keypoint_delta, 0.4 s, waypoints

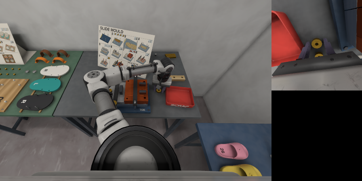R 161 611 442, -1 100 0, -98 -1 21, 45. Base. Head 0 54. Camera 608, 0 81 58, 100 0 0

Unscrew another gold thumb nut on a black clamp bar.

R489419502498500493501500506 B500500500 E499500
